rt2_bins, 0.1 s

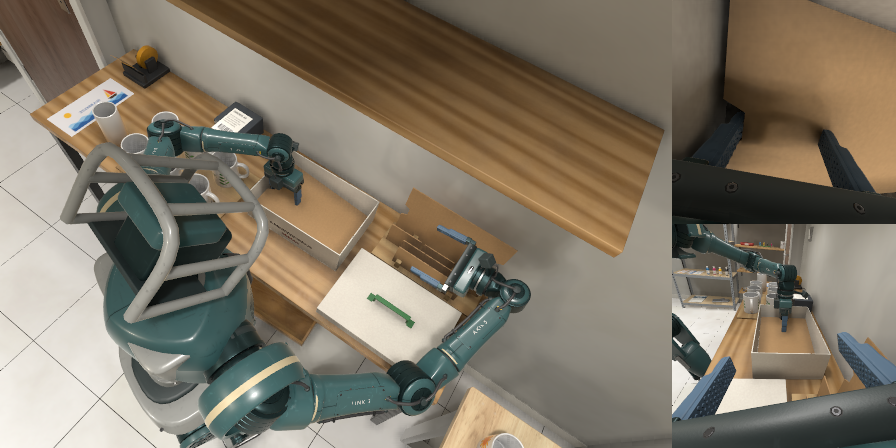R 549 -167 271, -26 94 -21, 90 32 30, 110. L 437 273 47, 4 -8 -100, 33 -94 9, 78. Base. Camera 21 -345 1149, 38 35 -86, 80 -59 11

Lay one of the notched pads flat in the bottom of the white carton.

0 128 128 128 128 128 128 0 127 130 126 132 131 128 75 128 128 128
